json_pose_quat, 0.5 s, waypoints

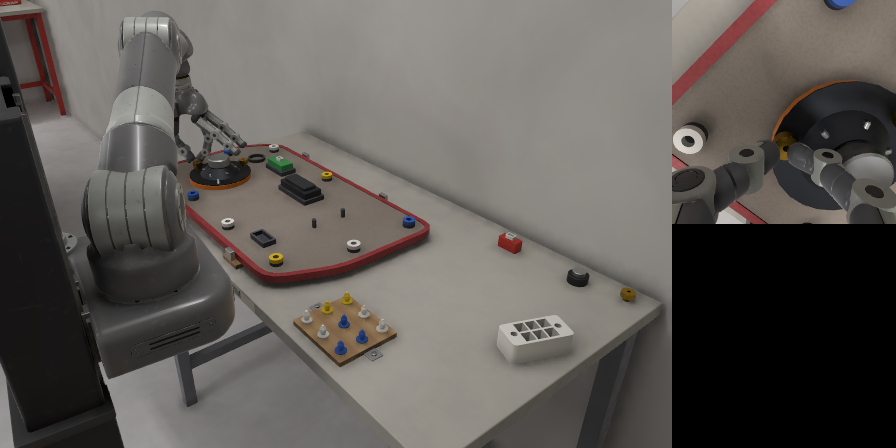R 339 677 942, 5 -7 -100, 78 -61 9, 5, tips 0 -16 176, 30 124 157, 0 13 178, -30 125 157. Base. Camera -54 -757 1516, 44 76 -48, 86 -51 -2
{"arm": {"position": [0.339, 0.677, 0.942], "rotation": [0.044, 0.898, 0.437, 0.006], "gripper": 0.005, "thumb": [0.000, -0.016, 0.176], "index": [0.030, 0.124, 0.157], "middle": [0.000, 0.013, 0.178], "ring": [-0.030, 0.125, 0.157]}, "base": [0.000, 0.000, 0.000]}

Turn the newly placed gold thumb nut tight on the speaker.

{"arm": {"position": [0.341, 0.676, 0.944], "rotation": [0.041, 0.973, 0.226, 0.015], "gripper": 0.019, "index": [0.030, 0.125, 0.156], "middle": [0.000, 0.025, 0.182], "ring": [-0.030, 0.125, 0.156]}}
